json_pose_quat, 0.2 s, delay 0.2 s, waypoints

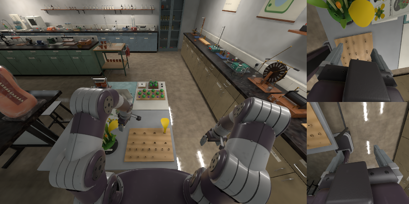R 315 -375 229, 0 0 -100, 0 -100 0, 94. L 437 203 273, 10 23 -97, 94 -35 2, 88. Base. Camera 24 -1 902, 71 0 -70, 0 -100 0
{"right": {"position": [0.315, -0.375, 0.229], "rotation": [0.001, 1.000, 0.000, -0.001], "gripper": 0.094}, "left": {"position": [0.437, 0.203, 0.273], "rotation": [0.066, -0.814, -0.566, -0.110], "gripper": 0.088}, "base": [0.000, 0.000, 0.000]}

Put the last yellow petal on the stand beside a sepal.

{"right": {"position": [0.315, -0.374, 0.230], "rotation": [0.000, 1.000, 0.000, -0.001]}, "left": {"position": [0.487, 0.090, 0.245], "rotation": [0.030, -0.941, -0.315, -0.117]}}
